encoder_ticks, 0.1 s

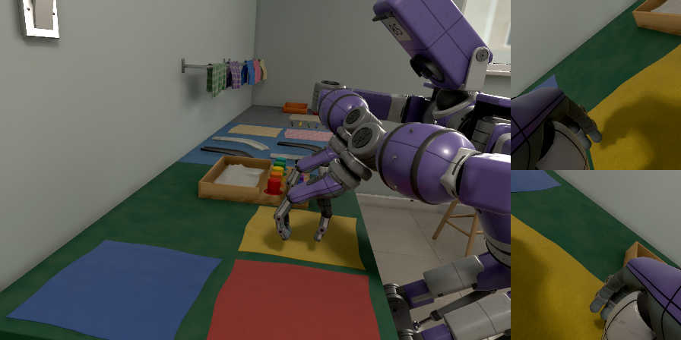R joints 132 13 -96 125 56 -98 110, 443 56 48, 2 0 -100, 100 0 2, 45, tips 15 17 124, 21 77 126, 4 77 126, -12 77 122. L joints 133 84 -98 141 56 -66 60, 450 249 47, 3 0 -100, -100 8 -3, 45, tips 15 -17 124, 21 -77 125, 4 -77 125, -13 -77 122. Torso joints 240. Base. Camera 460 949 385, 13 -95 -29, -99 -15 6
3554,2200,960,3465,2680,936,3302,45,15,17,124,21,77,126,4,77,126,-12,77,122,3566,3001,930,3655,2680,1295,2736,45,15,-17,124,21,-77,125,4,-77,125,-13,-77,122,240,0,0,2048

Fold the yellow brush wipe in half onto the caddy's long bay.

3536,2197,937,3463,2652,945,3312,45,15,16,125,21,76,126,4,77,126,-12,77,122,3536,3000,915,3653,2636,1316,2753,45,15,-16,124,21,-76,126,4,-77,125,-13,-78,122,240,0,0,2048
